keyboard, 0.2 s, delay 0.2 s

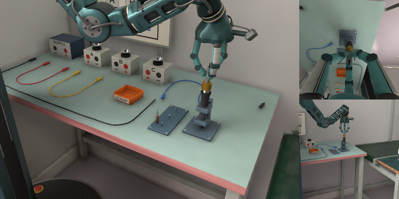R 170 320 700, 1 100 0, -84 1 -55, 9, tips 0 -12 152, 11 7 152, -12 7 152. Camera 1320, 1 51 86, 100 -2 0

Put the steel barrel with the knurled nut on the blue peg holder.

> x9 thumb 0 -1 0 middle -1 1 1
